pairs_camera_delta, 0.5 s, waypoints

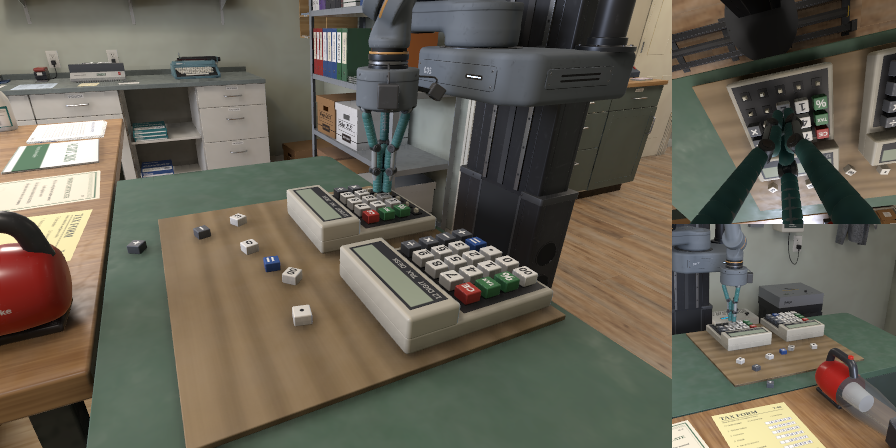R 84 -71 741, 0 91 42, 82 24 -52, 4. Camera 328, 0 -90 -43

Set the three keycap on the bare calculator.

position x=-196 y=-3 z=-28 rotation rx=+0.1 ry=-18.2 rz=-8.4 grip=+33
